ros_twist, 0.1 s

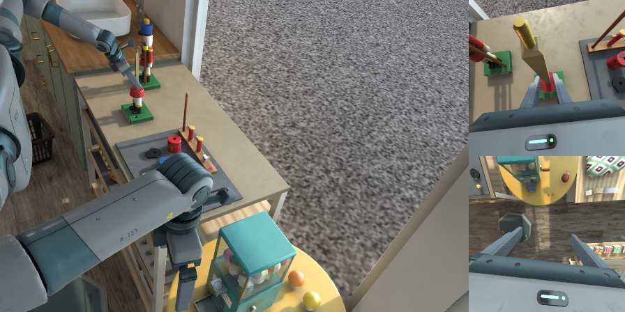R 408 -494 483, 0 0 -100, 0 -100 0, 128. L 511 635 172, 49 10 -87, 20 -98 0, 32. Base. Camera 284 -872 1168, 35 66 -67, 93 -33 16

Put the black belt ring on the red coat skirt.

right_twist: {linear: {x: 0.000, y: 0.000, z: 0.000}, angular: {x: 0.00, y: 0.00, z: 0.00}}
right_gripper: {position: 0.128}
left_twist: {linear: {x: -0.032, y: -0.012, z: 0.039}, angular: {x: 0.00, y: 0.00, z: 0.00}}
left_gripper: {position: 0.032}
cmd_vel: {linear: {x: 0.000, y: 0.000}, angular: {z: 0.00}}
